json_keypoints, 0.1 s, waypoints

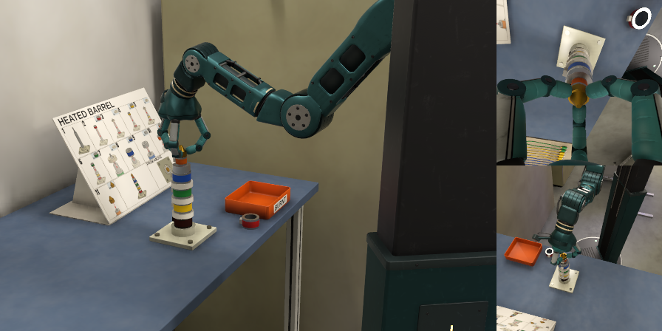R 394 423 207, 0 0 -100, -73 -69 0, 21, tips 0 -19 136, 16 9 136, -16 9 136. Base. Camera -1011 436 652, 94 -11 -32, -12 -99 0
{"arm": {"points": [393.5, 422.8, 327.2, 408.5, 437.2, 207.2, 378.8, 409.0, 207.1], "thumb": [0.0, -19.2, 135.6], "index": [15.8, 9.1, 135.6], "middle": [-16.4, 9.5, 135.8]}, "base": [0.0, 0.0, 0.000]}

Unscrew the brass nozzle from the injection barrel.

{"arm": {"points": [393.0, 423.1, 327.9, 403.0, 432.2, 207.9, 383.6, 414.5, 207.9], "thumb": [0.0, -18.6, 135.0], "index": [14.8, 8.1, 135.1], "middle": [-15.4, 8.5, 135.2]}}
